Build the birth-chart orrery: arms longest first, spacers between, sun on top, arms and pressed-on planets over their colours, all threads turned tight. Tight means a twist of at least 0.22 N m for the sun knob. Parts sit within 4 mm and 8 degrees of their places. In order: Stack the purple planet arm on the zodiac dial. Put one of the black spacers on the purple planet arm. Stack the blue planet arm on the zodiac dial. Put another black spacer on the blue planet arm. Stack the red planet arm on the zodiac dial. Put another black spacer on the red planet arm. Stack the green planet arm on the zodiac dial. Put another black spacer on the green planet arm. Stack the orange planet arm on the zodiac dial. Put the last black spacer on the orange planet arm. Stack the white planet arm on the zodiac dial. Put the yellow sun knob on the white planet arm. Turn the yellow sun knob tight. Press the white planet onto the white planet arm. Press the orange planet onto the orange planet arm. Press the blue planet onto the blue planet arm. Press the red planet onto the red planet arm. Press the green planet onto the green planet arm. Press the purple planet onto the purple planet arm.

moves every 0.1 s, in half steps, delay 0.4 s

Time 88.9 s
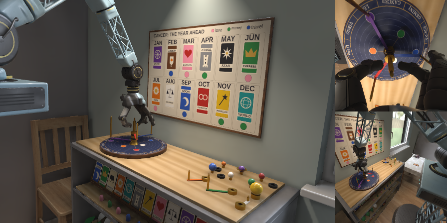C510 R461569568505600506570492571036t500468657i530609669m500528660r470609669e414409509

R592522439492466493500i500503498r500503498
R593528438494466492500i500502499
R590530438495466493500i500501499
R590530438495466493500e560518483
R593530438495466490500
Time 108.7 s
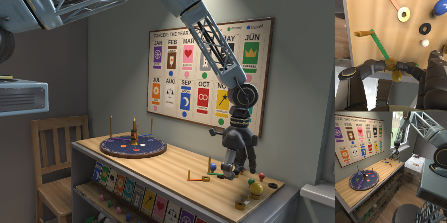C510 R563586453500600501560499580022t500475657i530607671m500521659r470601673e487429448

R457486547500514500500e472476545
R435478573500520500500
R426476584500524500500
R424476588499526502500
R423476587499526502500
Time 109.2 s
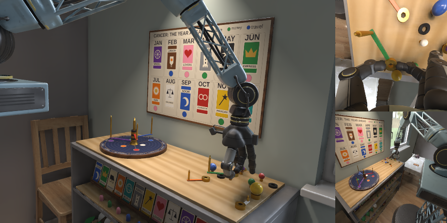C510 R561585456500600501563499578022t500475657i530606671m500521659r470597676e485427452

R423476589499526502500
R422476588500526500500
R422476588502524501500
R423476587500524503500
R424476588500526503500
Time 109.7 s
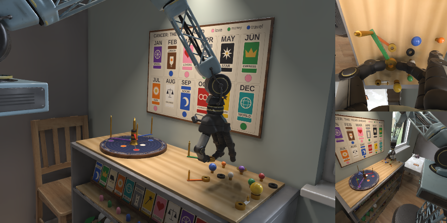C510 R542579477500600501578500563022t500475657i530606671m500521659r470597676e471417468

R423476589499526502500e425480562
R422474588500526500500e422480560
R422476588500524500500e423482555
R423476587502524501500e426484550
R424476588500526503500e423488547
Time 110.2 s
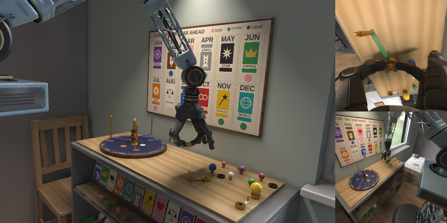C510 R522573499499600501590500543022t500475657i530606671m500521659r470597676e454410483

R422476588499526502500
R422476588500526500500
R422476588500524500500
R426476586500524500500
R424476588502524501500
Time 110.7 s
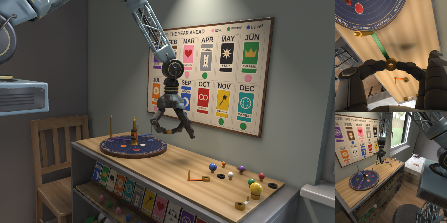C510 R502567522499600501598501521022t500475657i530606671m500521659r470597676e434407496

R423476587502526501500
R423476587500526500500
R424476588500526500500e419508533
R428478583500524500500e426510528
R437482573502520501500e438510523
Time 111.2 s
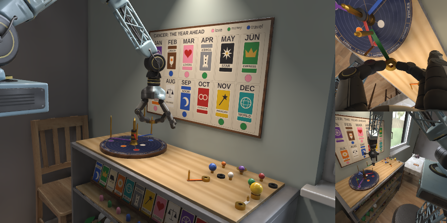C510 R482561544499600502600501499022t500475657i530606671m500521659r470597676e414405505

R456490552502514501500e457508516
R471496533500510500500e475506510
R486502517e490504505
R493504508502502501500e496502502
R499502502e500502500
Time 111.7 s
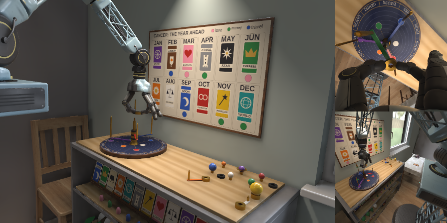C510 R464556564500600502598501478022t500475657i530606671m500521659r470597676e397408512

R500500500e501500498
Re501498498
hold
hold
hold
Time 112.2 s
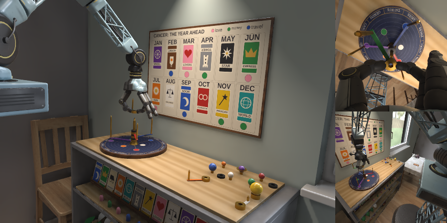C510 R461556568499600502597501475022t500475657i530606671m500521659r470597676e395409513

R503516500500500497500
R504532501
R504538501
R504534501
R503530500
R500530500
R500532500
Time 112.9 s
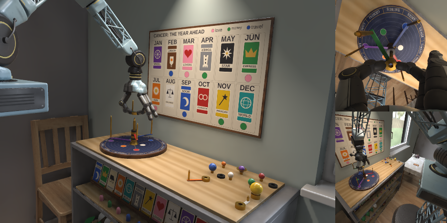C510 R461561568501600502597500475022t500475657i530606671m500521659r470597676e396412515

R500534500
R503544500
R503552500500502500500
R502544501
R502530501
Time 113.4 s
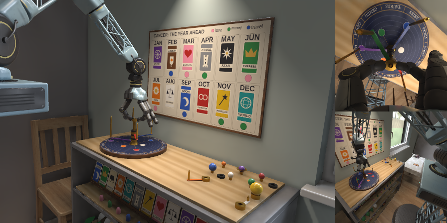C510 R461568568500600502597500475022t500475657i530606671m500521659r470597676e398415517

R502516501
R504510501
hold
hold
Rt500513494i500501499m500478488
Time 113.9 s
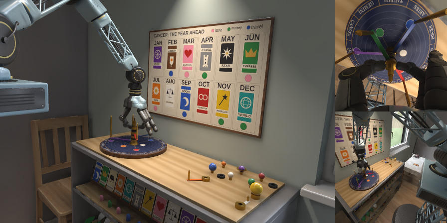C510 R461579568501600502597500474022t500475657i530606671m500521659r470597676e401422521

Rt500505498m500492496
Rt500499500i500501500m500499500
Rm500501500
R502502501
R502498501t500500499m500501500
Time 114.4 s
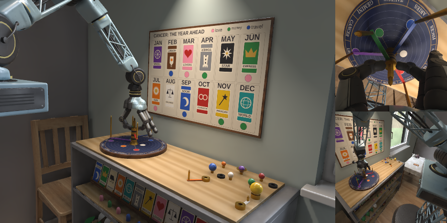C510 R461579568501600502597500474022t500475657i530605672m500521659r470597676e402422521

R501472498t500498500i500499501m500502500
R501442498t500495501i500506496m500506500r500509495
R500416497t500495501i500512491r500516491
R503412497t500498501i500508494r500516490
R526422482500506500500i500514489m500501500r500513491
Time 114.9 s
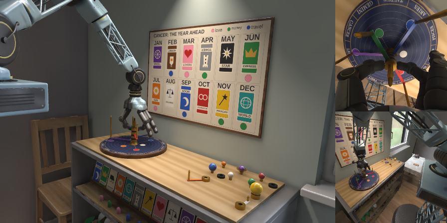C510 R462579568501600502597500474027t500473657i530606671m500523660r470597676e401421521

R551444465501514498500r500510493
R578476446504522498500i500509492r500511491e531484482
R589502437504526498500i500505495
R594518433505528497500
R597520433505528497500r500504496
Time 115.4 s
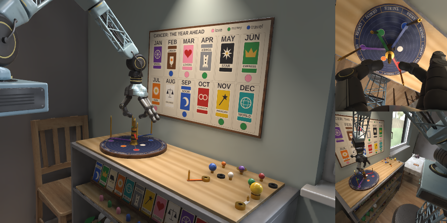C510 R465560566501600503596500471036t500469658i530617664m500528660r470615665e399409513

R597520430505528497500
R596518432505526494500
R594518433505526494500r500504496
R594518433505528494500r500503497e557518489
R596518435505528494500
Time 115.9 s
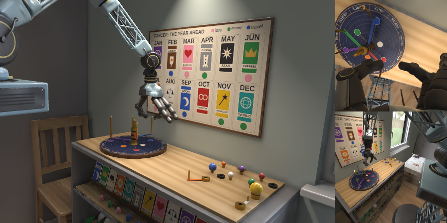C510 R485560552504600506588500452036t500469658i530624657m500528660r470622660e410409510

R596520435504528495500
R593518435504526495500r500503497
R594518433504528493500
R594518433504528493500
R593518435504528493500r500503497
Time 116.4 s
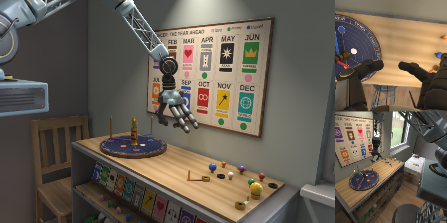C510 R513566533510599509572499431036t500469658i530624657m500528660r470621661e430415506

R596518435504526493500e554536489
R594520433504526493500r500503497e553540490
R594518436501528493500r500503497e553542487
R596518435501528493500r500506494e556544484
R594518433502528491500e553546485
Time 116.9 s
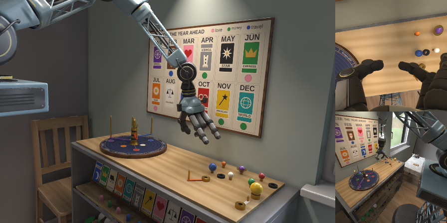C510 R537571517517598509553499415036t500469658i530624657m500528660r470619662e445422502

R594520433502528491500e553550485
R594520436502528491500e550554485
R596518435501526493500
R593518435501526493500
R593518435499528492500
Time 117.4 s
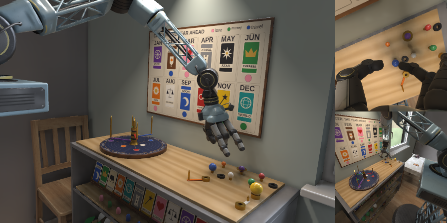C510 R562575500524597506531498405036t500469658i530624657m500528660r470618662e459434499

R596518435499528492500
R594520436499526492500
R586520442499524492500
R573520449499522492500e535568480
R549518468500514494500
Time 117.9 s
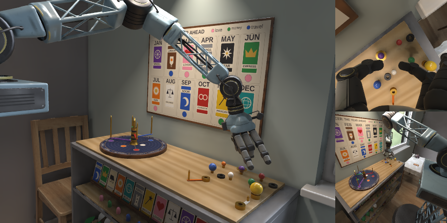C510 R586580483530596499507497400036t500469658i530624657m500528660r470619662e472451494

R527518484501508496500
R512514492
R504510495
R500504500498500499500
R499500502
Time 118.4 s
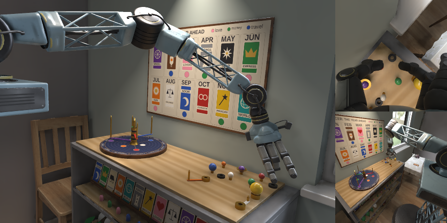C510 R604585471533594493489497401036t500469658i530624657m500528660r470619662e481466488

hold
hold
hold
R496524499500508500500
R493546496500514500500
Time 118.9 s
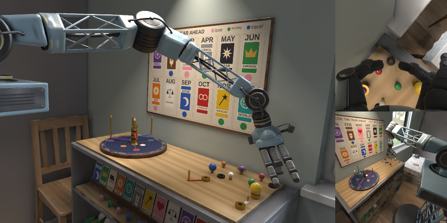C510 R605587470534594493488497401036t500469658i530624657m500528660r470619662e481467488

R494562498
R498554499500504500500
R497542497
R499528502
R500516503
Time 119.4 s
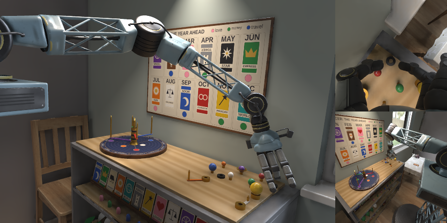C510 R604593470533594491482497402036t500469658i530624657m500528660r470619662e481471489

R500508500
hold
hold
R500502500
hold
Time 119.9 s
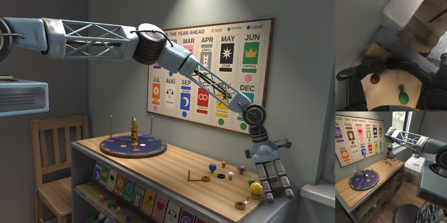C510 R604602470533594490481497402035t500470657i530624657m500528660r470619662e483478488

hold
R498502499t500503501m500497501
Rt500504501m500496501
R500500497m500495500
Rt500504500m500495500
Rm500495500
Rt500503500m500495500
Rt500499500m500498499
Rt500501499i500496503m500496498r500503497
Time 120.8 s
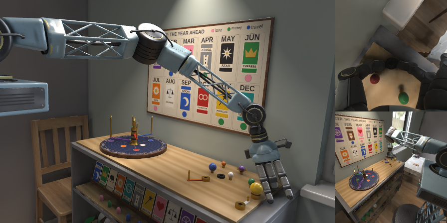C510 R604601470533594491481497402029t500473658i530624657m500525660r470619662e483478488

R500502500i500494505m500496497r500499500
R499500502t500503499i500493506m500494498r500498502
R499490502i500493505m500495498r500498501
R500478500i500492506
R500464500t500503499i500492505m500496499r500499500
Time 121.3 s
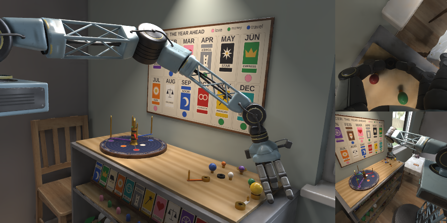C510 R604602469533594491481497402024t500474658i530622658m500521660r470618663e483478488

R500458500i500494504e492474506
R500464500t500502499i500495504m500498499r500505497e492480506
R500474500m500498499r500507495e495490506
R498486499i500499501r500508494e500496503
R500490500i500501499m500497499
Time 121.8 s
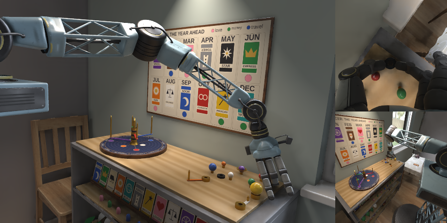C510 R604595470533594491481497402022t500474658i530610667m500520660r470608670e482473489

hold
hold
hold
R489474506500496500500
R473450516500490500500
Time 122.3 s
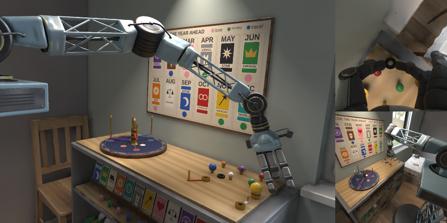C510 R604591470533594491481497402022t500475658i530609669m500520660r470611668e481471490

R445442537500478500500
R420460553500468500500
R408474564500462500500
R403478567500460503500t500503499i500498501m500496498r500504497e454404508
R401480566500460503500i500496503m500495498r500503498e457410500
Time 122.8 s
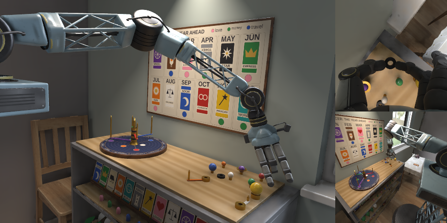C510 R601585472534594492486497401022t500475658i530609668m500520660r470611668e479466491

R403482567500460503500t500504499i500494504r500501499
R403482567499460502500i500493504m500494498r500499501
R404480565499460502500i500493504r500497502
R403480567502460501500t500504498i500494503r500495503
R404480565502460501500i500494503
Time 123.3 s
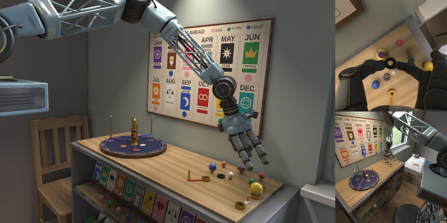C510 R575578490535594505523497403022t500475658i530606671m500520660r470613667e465436493

R406480564500460503500i500495502r500496503
R403482567500460503500r500495503
R403482567500460503500e474454478
R404480565500460503500r500501499e474458481
R407480565500460503500e475464483
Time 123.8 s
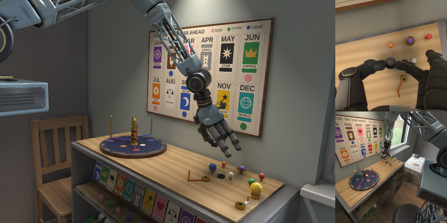C510 R550573507531594516556496417021t500475658i530597675m500520661r470607671e458417485

R406482567502460501500e476466485
R406482567502460501500e475470489
R404480565502460501500
R406480567500458503500
R404482568500458503500
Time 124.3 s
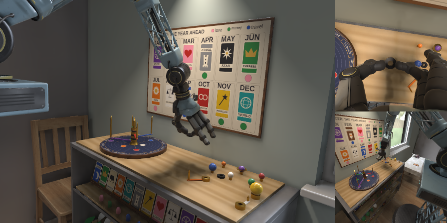C510 R525568524523594526581496442021t500475658i530595676m500520661r470602674e451406480

R404482568499460502500
R403482567500460500500
R404478568502460501500
R406480567502460501500
R407482568500460503500
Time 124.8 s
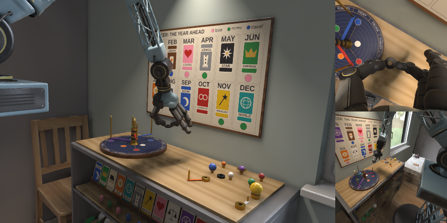C510 R503564540513594532596496471021t500475658i530595676m500520661r470603673e446401480

R407482568499460502500e455494527
R414480563500462500500e457494526
R423482555500468500500
R445488537502476501500
R466494524502486501500
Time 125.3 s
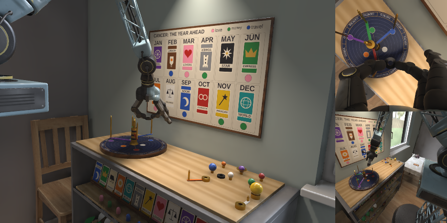C510 R476558558500594534599496510021t500475658i530595676m500520661r470603673e434397485

R484496513502492501500t500503499i500503499m500495498r500507496
R491498508i500507497m500496498r500509494
R495500503499498502500i500510495r500510493
Ri500510495r500507495
R500498500500500500500i500508495r500503497
